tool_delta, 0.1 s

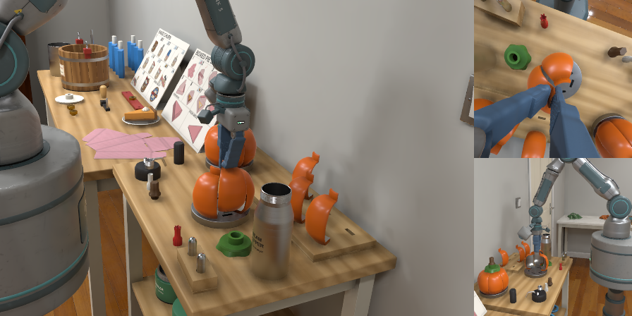R -1 473 1060, -1 100 1, -43 -1 90, 7. Base. Camera 622, 2 40 92, 100 -5 0

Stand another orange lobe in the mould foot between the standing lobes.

R500497500500500500494 B500500500
